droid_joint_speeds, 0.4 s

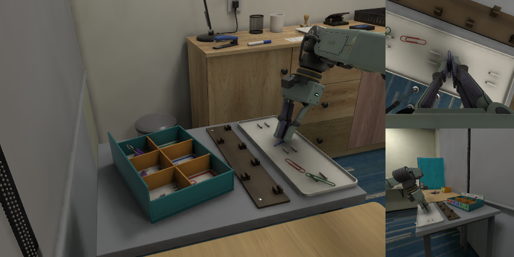R joints -28 109 82 136 92 97 -126, 566 -187 30, 41 14 -90, 32 -95 0, 11. Torso joints 491. Base. Camera 991 464 441, -23 -86 -46, -96 28 -5

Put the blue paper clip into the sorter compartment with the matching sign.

[0.01, 0.00, 0.01, -0.01, 0.00, 0.00, 0.00, 0.91, 0.000, 0.000, 0.000, 0.000]
